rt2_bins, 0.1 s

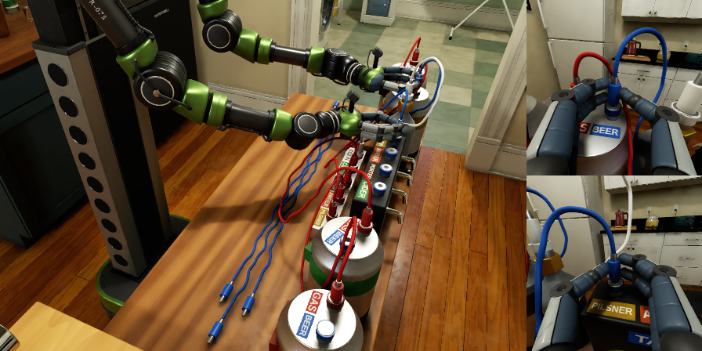R 714 109 208, 98 21 0, 21 -98 4, 11, tips 0 -14 142, 12 14 146, -12 14 146. L 727 303 242, 98 21 0, 21 -98 -3, 11, tips 0 14 142, 12 -15 146, -12 -14 146. Base. Camera 760 -804 747, -31 71 -63, 92 40 0

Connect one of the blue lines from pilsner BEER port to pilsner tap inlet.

0 127 128 125 128 128 128 255 128 128 128 128 128 128 128 128 128 128 128 125 128 128 128 255 128 128 128 128 128 128 128 128 128 128 128 128
